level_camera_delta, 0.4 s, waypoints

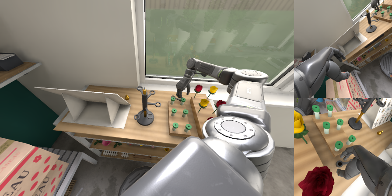R 278 516 515, 30 95 -9, -87 24 -43, 40, tips 15 19 124, 24 75 125, 6 74 126, -10 40 66, -21 39 60. L -430 187 9, 0 100 0, -17 0 -99, 46, tips 15 -16 124, 24 -77 126, 6 -77 125, -10 -40 66, -22 -39 60. Base. Head -35 47. Camera 589, 0 73 69, 100 0 0

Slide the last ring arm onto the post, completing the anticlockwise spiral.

R498524501500500500499t500501500i500499500m500499500r500500500l500500500 L500500500500500500499t500499501m500499501r500500500l500500500
